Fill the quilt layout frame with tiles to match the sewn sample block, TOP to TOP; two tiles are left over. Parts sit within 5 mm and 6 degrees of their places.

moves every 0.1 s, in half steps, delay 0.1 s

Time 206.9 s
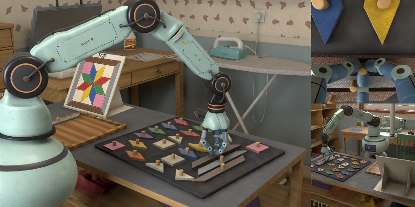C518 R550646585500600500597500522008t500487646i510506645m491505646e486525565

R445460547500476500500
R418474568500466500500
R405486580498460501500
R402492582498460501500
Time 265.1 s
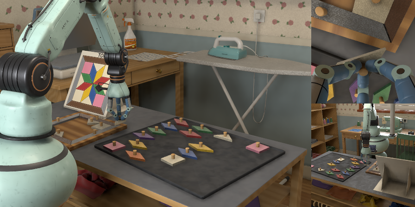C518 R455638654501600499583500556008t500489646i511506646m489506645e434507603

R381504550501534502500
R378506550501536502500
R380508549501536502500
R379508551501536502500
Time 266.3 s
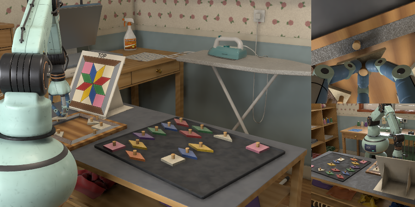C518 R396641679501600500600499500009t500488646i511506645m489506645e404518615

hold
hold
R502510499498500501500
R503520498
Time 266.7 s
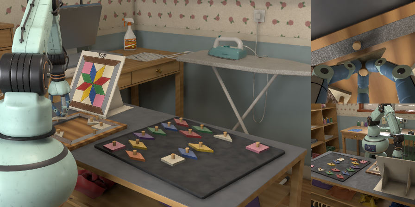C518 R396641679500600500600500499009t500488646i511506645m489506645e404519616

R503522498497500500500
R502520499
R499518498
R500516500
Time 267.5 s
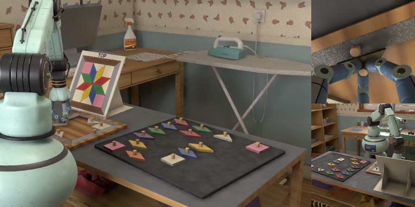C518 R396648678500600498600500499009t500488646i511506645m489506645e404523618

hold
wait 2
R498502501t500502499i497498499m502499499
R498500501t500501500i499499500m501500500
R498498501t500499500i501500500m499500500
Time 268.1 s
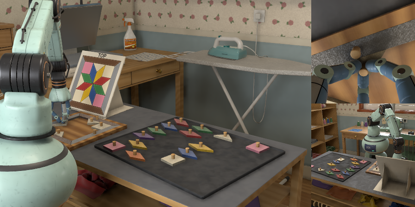C518 R396649678500600498600500499009t500488646i511507646m489507645e403524618

R498496501t500497500i503501500m497501500
R500494500t500495500i505502500m496502500
R500488500
R503478498t500496500i502501500
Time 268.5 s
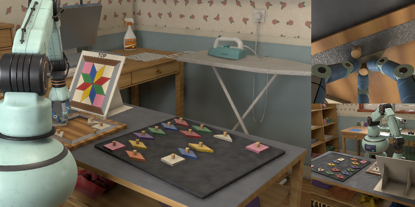C518 R396648679500600499600500499016t500485646i514508646m486508646e403523618

R515468487500498500500t500497500i501501500m498501500
R532462472500494500500i501501501m498501501
R558470451500490500500t500498501i502501501
R583484431500486500500
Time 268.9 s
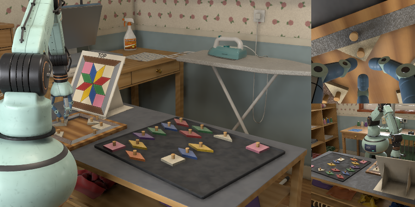C518 R401641674500600499600500503022t500481646i516509646m484509646e406517615

R594492421500484500500
R594494421500484500500
R592494419499484498500
R592496419499484498500
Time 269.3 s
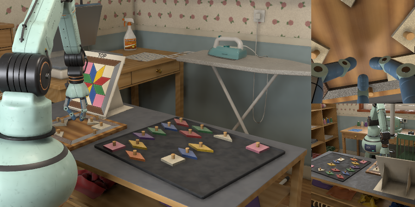C518 R421639657500600500599500514024t500480647i517510647m483510647e417507607

R594496421499484498500
R593496424499484498500
R594498421499484498500
R594500421500484500500
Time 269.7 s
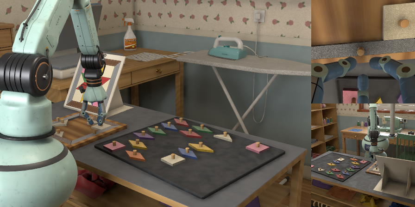C518 R444638638500600500596500528024t500480647i517510647m483510647e432499597

R592500422500486500500
R594502421499484498500
R594502421499484498500
R592504422499484498500
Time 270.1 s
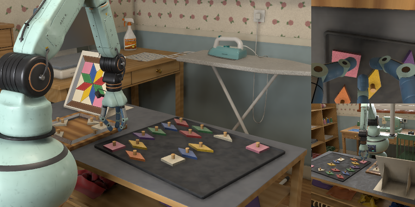C518 R462638623499600500593500538024t500480647i517510647m483510647e441497590

R595506423499484498500
R595508423499484498500
R592508422499484498500
R592508422498484497500
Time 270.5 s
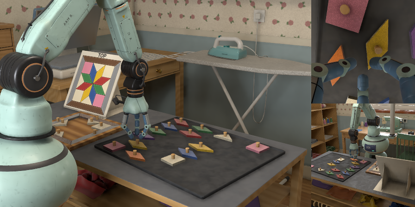C518 R485640603499600501587500550024t500480647i517510647m483510647e456498579

R596508422498484497500
R593510424499484498500
R580510433499486498500
R568508444499488498500
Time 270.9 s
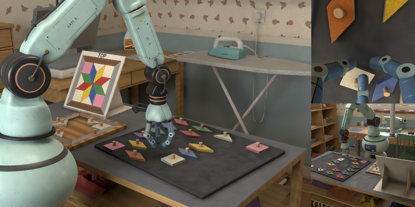C518 R505642587500600501580500560024t500480647i517510647m483510647e467502569

R550506460499492498500
R533504474499494498500
R515502487
R505500497
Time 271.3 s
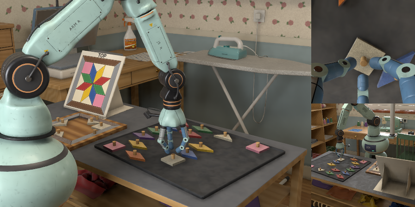C518 R513643580500600501577500564024t500480647i517510647m483510647e471504566

hold
hold
R500510503
R498522504498500501500
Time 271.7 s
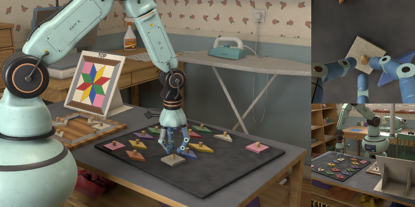C518 R513643580500600500577500564024t500480647i517510647m483510647e472504565

R500524503
R500522500t500505500i496498500m504498500
R500516500
R499510498t500506500i495497500m504498500
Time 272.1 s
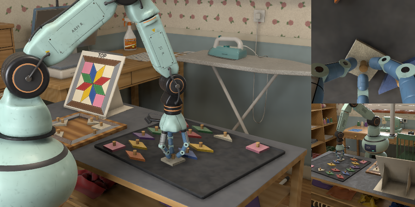C518 R513648580500600500577501564020t500482647i516509647m484509647e474508567

Rt500503500
R500500500t500504499i495497498m505497498
Rt500502500i498499500m503498500
Rt500503498i496498498m504498498
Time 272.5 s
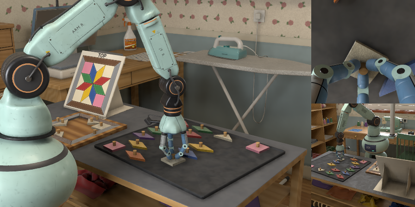C518 R513649580500600500577501564011t500487647i512507646m488507646e474508567

Rt500506497i492496496m507496496
Ri492495495
Rt500506498
R500494500
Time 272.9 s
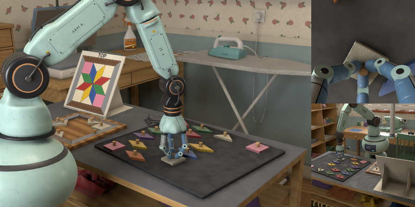C518 R513649580500600500577501564008t500488646i510506646m489506646e474508567

R498484501m507496497
R487468506
R471456518
R441460537500498500500
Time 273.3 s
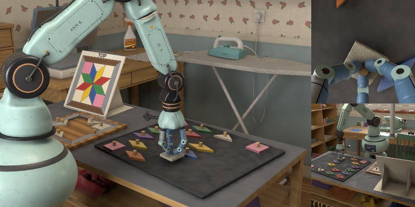C518 R510642582500600500577500564008t500489646i510506646m489506646e470503567

R413472557500496500500
R399484565500496500500
R399492565501496502500
R399494565501496502500
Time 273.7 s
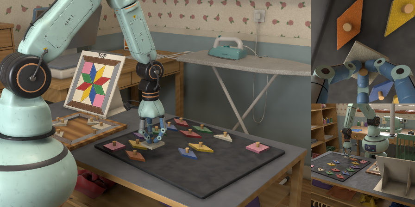C518 R492638594501600499575500566008t500489646i510506646m489506646e460498572

R399496565501496502500
R397496566501496502500
R397496566501496502500
R397498566501496502500
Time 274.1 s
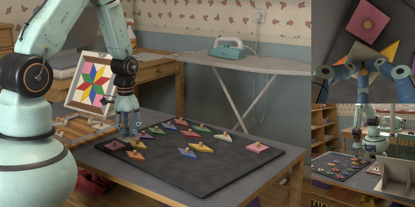C518 R467637610501600499573500568008t500489646i510506646m489506646e445494583

R400498566501496502500
R397500566501496502500
R396502567502496503500
R397504566501496504500
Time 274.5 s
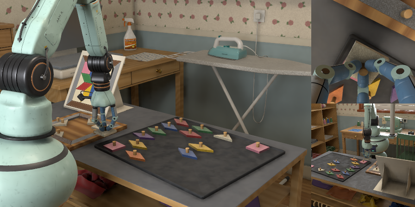C518 R447637623501600500571499570008t500489646i510506646m489506646e435494589

R398504568500496503500
R398504568501496502500
R398504568501496502500
R397506566501496502500
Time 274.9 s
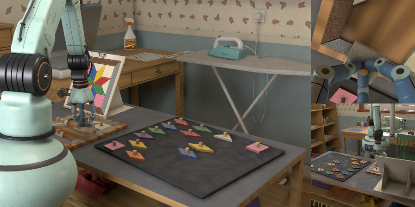C518 R422638639501600499569500572008t500489646i510506646m489506646e419498599

R400508566501496502500
R400508566501496502500
R402508565501496502500
R411508558501496502500
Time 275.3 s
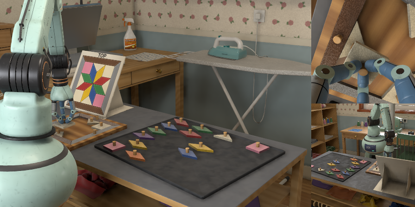C518 R402639652501600500567500574008t500489646i510506646m489506646e409502604

R426506548
R447504535501498502500
R463502524
R484502512t500505497i493497497m507496496
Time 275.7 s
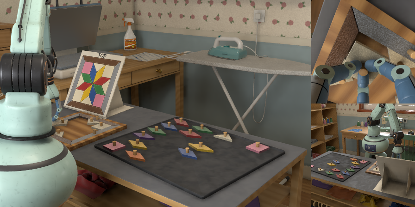C518 R386640662501600500566500576008t500489646i510506646m489506646e399509609

R495502503
hold
R500498500
hold
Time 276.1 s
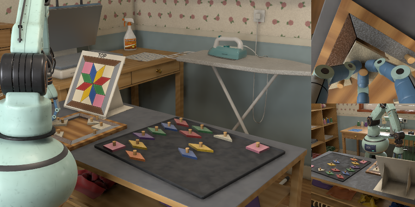C518 R386641662500600500566500576008t500489646i510506646m490506646e399509609

hold
R504512499
R507522500
R506524501
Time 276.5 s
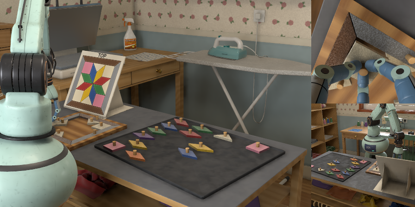C518 R386643662500600500566500576008t500489646i510506646m490506646e399510610

R503522500
R500520500
R500514500
R499512498
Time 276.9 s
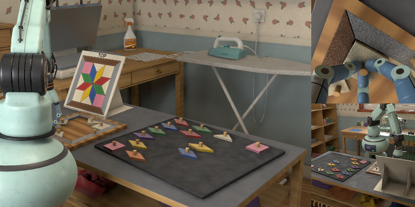C518 R387647662500600500566500576008t500489646i510506646m490506646e399513612

R496510498
R494506499
R496502498
hold
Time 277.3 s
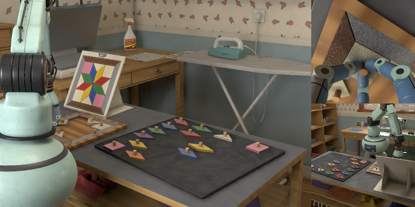C518 R386649662500600500566500575008t500489646i510506646m489506646e398514613

hold
R499502498i494495497m507496496
Rt500504499i495496498m506497497
Rt500501499i498499499m502499499
Rt500499500i501501500m499500500
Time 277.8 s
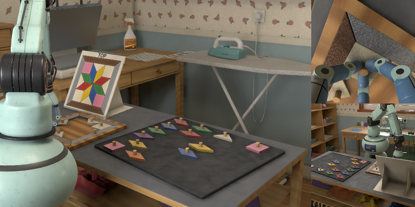C518 R386649662500600500566500576008t500489646i511507646m490507646e398514613

R500496500t500496500i503502500m497501500
R498492501t500495500i504502500m496502500
R498486501t500493500i506503500m494503500
R503478498
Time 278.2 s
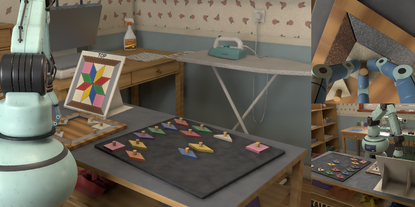C518 R386648662500600500566500576014t500485646i513508646m487508646e398514612

R516468488i503501500
R535462477500502500500
R566470455498504501500t500499501
R592480437497506500500
